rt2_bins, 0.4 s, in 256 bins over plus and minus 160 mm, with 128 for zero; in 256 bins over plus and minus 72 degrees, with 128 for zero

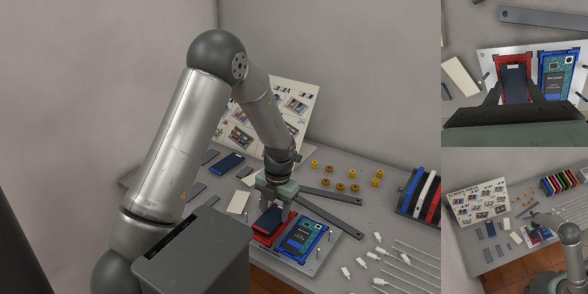R 47 -476 46, 2 3 -100, -100 0 -2, 54. Camera -318 177 757, 54 -64 -55, -79 -62 -5

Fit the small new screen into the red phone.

0 128 128 122 128 128 128 141
